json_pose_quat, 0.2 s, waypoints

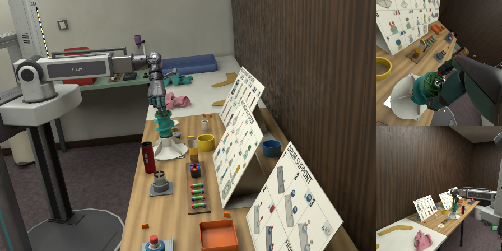R 603 122 970, -1 1 -100, 36 -93 -1, 76, tips 15 2 122, 24 93 122, 6 93 123, -9 31 77, -18 31 69. Base. Camera 1333 -1405 1555, -35 86 -37, 94 33 -10
{"arm": {"position": [0.603, 0.122, 0.970], "rotation": [0.006, -0.983, -0.181, 0.004], "gripper": 0.076, "thumb": [0.015, 0.002, 0.122], "index": [0.024, 0.093, 0.122], "middle": [0.006, 0.093, 0.123], "ring": [-0.009, 0.031, 0.077], "little": [-0.018, 0.031, 0.069]}, "base": [0.000, 0.000, 0.000]}

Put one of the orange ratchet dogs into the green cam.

{"arm": {"position": [0.602, 0.123, 0.973], "middle": [0.006, 0.094, 0.123], "little": [-0.018, 0.032, 0.070]}}
